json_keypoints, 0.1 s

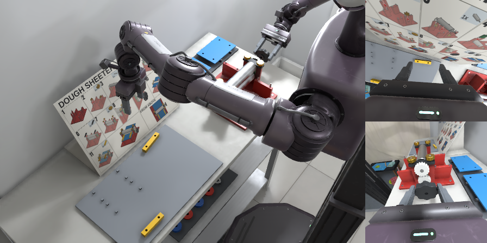R 372 -425 92, 15 91 -39, 98 -17 -4, 57. L 626 114 187, 0 0 -100, 3 -100 0, 70. Base. Camera 38 831 1206, 31 -55 -77, -87 -49 0
{"right": {"points": [354.3, -534.2, 139.1, 334.0, -418.4, 93.8, 409.5, -431.8, 90.8]}, "left": {"points": [626.6, 114.0, 306.9, 627.6, 68.9, 187.0, 625.1, 158.6, 186.8]}, "base": [0.0, 0.0, 0.000]}

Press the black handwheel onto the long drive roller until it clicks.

{"right": {"points": [347.1, -527.5, 115.0, 334.1, -410.6, 73.9, 400.2, -422.9, 73.2]}, "left": {"points": [626.9, 114.2, 306.8, 627.9, 68.9, 186.9, 625.3, 158.5, 186.6]}}
